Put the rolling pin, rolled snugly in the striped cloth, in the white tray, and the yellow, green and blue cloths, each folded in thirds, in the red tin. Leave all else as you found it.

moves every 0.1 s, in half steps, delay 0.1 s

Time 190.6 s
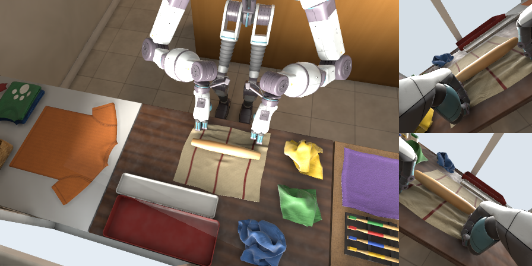C562 R495752393499600497474497404000t522556647i530568652m507569651e432743501 L551753377500600498527502596000t521449649i529435651m506433651e652742455

R501504506498500501500t500491504i500503502m499504502 Lt501505502i501499501m500498502
Rt500490504 L501504502t500505502i500499501
Ri500503502m500502502 L501504502500500500500t500505502i500499501m500499501
Rt500494502 Lt500506502i500498501
Rt500494502i500503501 L500506500t500506502i500498501m500499501
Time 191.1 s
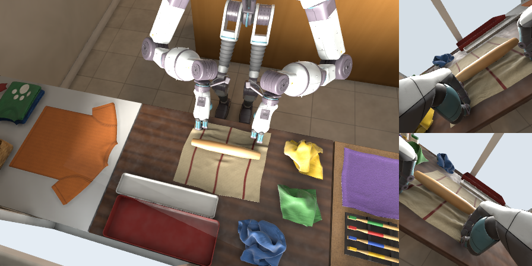C562 R495752394499600496474496404002t522549651i530570653m506571654e432743502 L551753377499600498527502596000t522453651i529434653m506431653e653742456

hold
Lt500506502
Rt500495502 Li500498501
Ri500502501 Lt500506502
R501500502t499494502 L500500500
R500492500504500500500 L500492500502500499500
R500486500506500499500t500496501 L501486497503500498500
R499482498506500499500t500498500m500502500 L501482497t500502501i500493501m500494501
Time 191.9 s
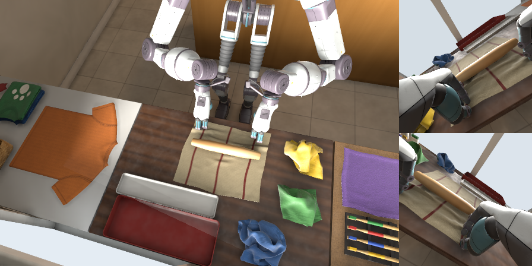C562 R495750394499600498474498404008t521544653i530573654m506572654e432743500 L551751377500600499527501596007t521458653i529432654m506430654e652742455

R500486500t500496500i500503500m500505500 L500488500t500502501i500492501m500493501
R500492500502500499500
L500498500t500501500m500498500
hold
hold
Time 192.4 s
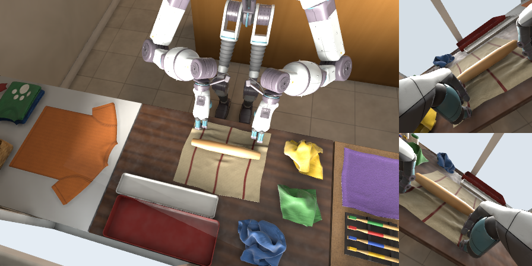C562 R495748394500600500474500404016t521540653i530576654m506577654e432743498 L551749377500600499527501596016t521460653i530424655m506424655e651742454

Rt500497500i500503500m500503500 L500502500502500499500t500501500i500498500m500499500
R501500502t500493500i500507500m500506500 Lt500505500i500495500m500495500
R502500503502500499500t500491500i500510500m500509500 L501500502503500501500t500508500i500492500m500492500
R502500503t500489500i500511500m500510500 L499498503t500510500i500490500m500490500
R500500504503500501500t501489500i500511500m500511500 L500498504502500499500t500511500i500489500m500489500
